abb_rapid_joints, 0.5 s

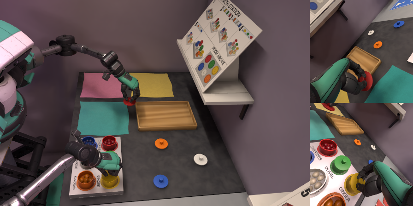R joints 78 77 -64 128 -113 61 -148, 493 -218 861, 0 0 -100, 93 37 0, 9, tips 15 35 124, 24 58 125, 7 60 125, -10 43 56, -22 42 51. L joints 93 56 -71 108 66 -70 35, 585 172 905, 1 2 -100, -95 31 0, 8, tips 15 -33 124, 23 -54 125, 6 -58 125, -10 -43 56, -22 -42 51. Torso joints 157. Base. Camera 520 -800 1694, 15 76 -64, 99 -12 10
T_ROB_R: MoveAbsJ [77.9,77.1,-64.3,128.0,-112.9,61.4,-148.0], vmax, fine, tool0;
T_ROB_R: g_MoveTo 8.6;
T_ROB_R: Set_thumb [15.4,35.2,124.0];
T_ROB_R: Set_index [23.8,58.2,125.2];
T_ROB_R: Set_middle [6.7,59.5,125.5];
T_ROB_R: Set_ring [-10.0,43.2,55.8];
T_ROB_R: Set_little [-21.9,41.7,51.1];
T_ROB_L: MoveAbsJ [93.1,56.0,-71.4,108.3,66.0,-70.4,34.6], vmax, fine, tool0;
T_ROB_L: g_MoveTo 8.0;
T_ROB_L: Set_thumb [15.4,-33.0,123.9];
T_ROB_L: Set_index [23.3,-53.9,124.7];
T_ROB_L: Set_middle [5.8,-58.0,124.5];
T_ROB_L: Set_ring [-10.0,-43.1,55.6];
T_ROB_L: Set_little [-21.8,-41.6,50.6];
Set_torso [157.5];
Set_base [0.0,0.0,0.0];

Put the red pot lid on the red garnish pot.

T_ROB_R: MoveAbsJ [77.5,77.0,-64.5,127.9,-113.5,61.0,-147.9], vmax, fine, tool0;
T_ROB_R: g_MoveTo 7.4;
T_ROB_R: Set_thumb [15.4,34.1,124.0];
T_ROB_R: Set_index [23.7,59.2,125.3];
T_ROB_R: Set_middle [6.5,60.4,125.4];
T_ROB_R: Set_ring [-10.2,43.5,55.6];
T_ROB_R: Set_little [-21.2,40.8,51.8];
T_ROB_L: g_MoveTo 0.0;
T_ROB_L: Set_thumb [14.5,-46.2,119.8];
T_ROB_L: Set_index [22.7,-51.5,123.8];
T_ROB_L: Set_middle [5.4,-47.5,119.1];
T_ROB_L: Set_ring [-10.1,-43.4,55.4];
T_ROB_L: Set_little [-21.2,-40.8,51.2];
Set_base [-0.2,0.0,0.0];
